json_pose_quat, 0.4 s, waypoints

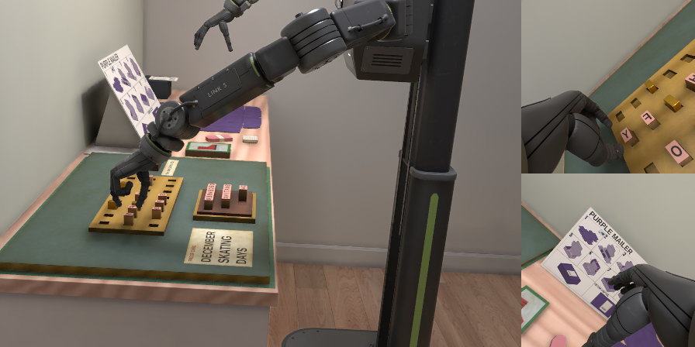R 476 -352 1100, 0 0 -100, 100 0 0, 81, tips 13 -10 103, 18 89 104, 3 90 105, -11 90 102, -24 88 86. L 588 415 879, 0 -1 -100, -100 1 0, 16, tips 12 -20 104, 13 -59 105, 5 -37 62, -8 -34 56, -18 -33 50. Base. Camera 359 1654 1343, -2 -95 -30, -100 0 6
{"right": {"position": [0.476, -0.352, 1.100], "rotation": [0.001, -0.707, -0.707, 0.001], "gripper": 0.081, "thumb": [0.013, -0.010, 0.103], "index": [0.018, 0.089, 0.104], "middle": [0.003, 0.090, 0.105], "ring": [-0.011, 0.090, 0.102], "little": [-0.024, 0.088, 0.086]}, "left": {"position": [0.588, 0.415, 0.879], "rotation": [0.002, 0.705, -0.709, 0.003], "gripper": 0.016, "thumb": [0.012, -0.020, 0.104], "index": [0.013, -0.059, 0.105], "middle": [0.005, -0.037, 0.062], "ring": [-0.008, -0.034, 0.056], "little": [-0.018, -0.033, 0.050]}, "base": [0.000, 0.000, 0.000]}

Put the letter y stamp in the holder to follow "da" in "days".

{"right": {"rotation": [0.001, -0.707, -0.707, 0.000]}, "left": {"position": [0.590, 0.417, 0.877], "rotation": [0.000, 0.705, -0.709, 0.002], "index": [0.013, -0.058, 0.105], "ring": [-0.008, -0.034, 0.055]}}
